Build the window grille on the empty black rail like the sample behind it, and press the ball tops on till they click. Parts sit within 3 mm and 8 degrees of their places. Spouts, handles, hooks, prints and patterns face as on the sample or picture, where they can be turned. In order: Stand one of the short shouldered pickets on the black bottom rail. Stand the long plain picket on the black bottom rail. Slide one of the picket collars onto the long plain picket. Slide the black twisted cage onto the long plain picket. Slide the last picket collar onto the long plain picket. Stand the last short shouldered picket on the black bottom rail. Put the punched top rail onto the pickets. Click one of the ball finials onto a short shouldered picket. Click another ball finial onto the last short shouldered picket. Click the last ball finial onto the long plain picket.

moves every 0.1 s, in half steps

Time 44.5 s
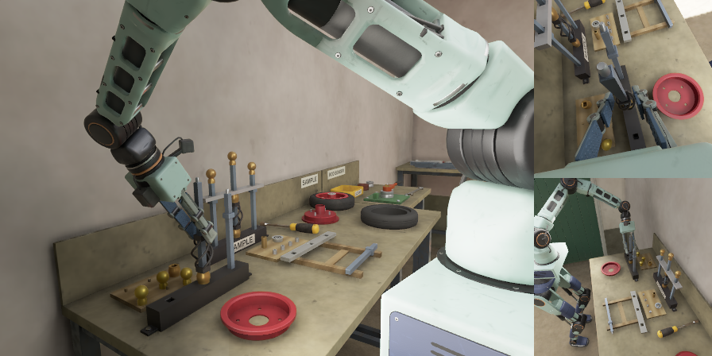C509 R463557423536581547581498442040e494459335

R490476488
R482456476
R475438464e515484477
R462434467500496500506
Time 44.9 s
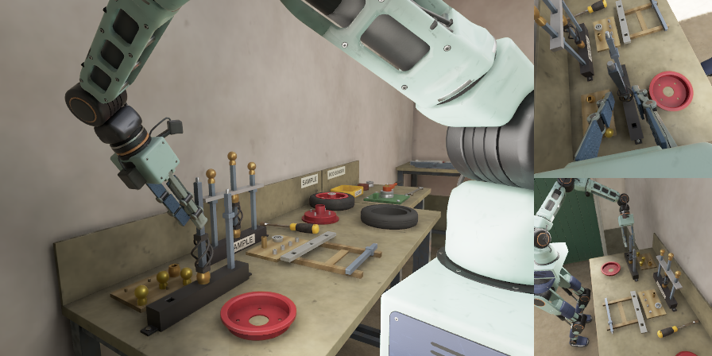C509 R458546417535581547582498442040e496456332

R446448486500488500500
R440482519500480500500
R442524552500474500500
R449556570498468501500
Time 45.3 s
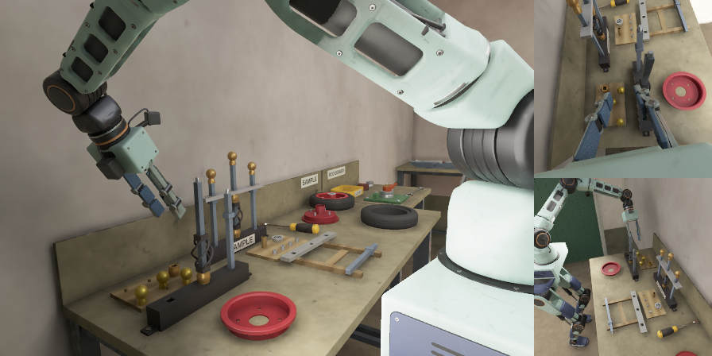C509 R445545423527581552590498456046e494458335

R460574573500466503500
R475580569500466503500
R483586564501464502500
R492586559500466503500
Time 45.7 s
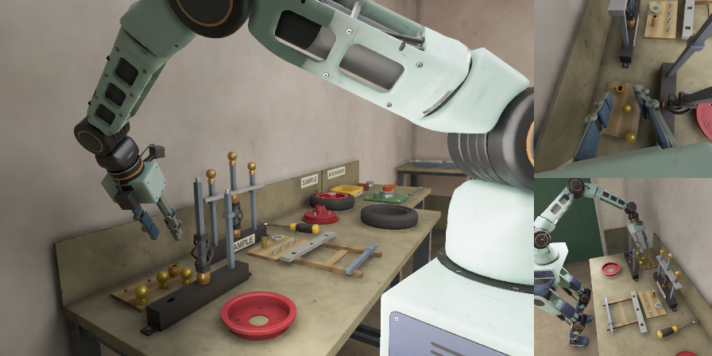C509 R440563438513582556598498481046e490465344

R499584551500470503500
R501568541500476503500
R501548528500482503500
R503528516501490502500
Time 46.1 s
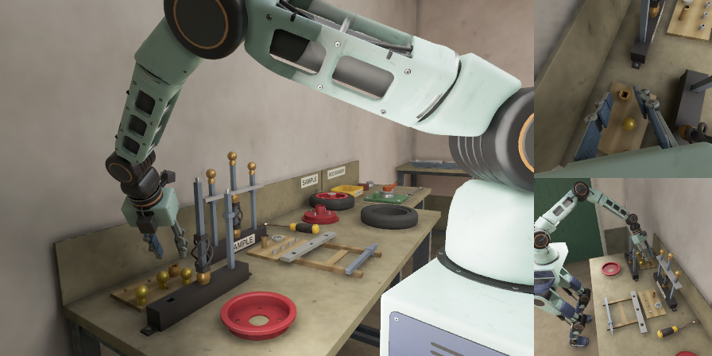C509 R440576446503582557600499496046e488469351

R502512506500496500500
R500502500
hold
hold
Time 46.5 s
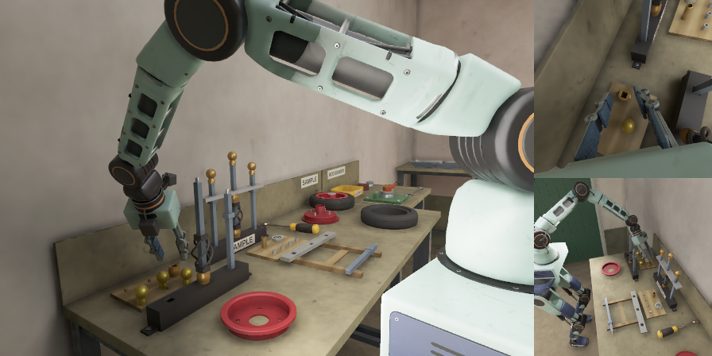C509 R440577446503582557600499497046e488469351

R500514506
R501528510
R500536513
R499536511
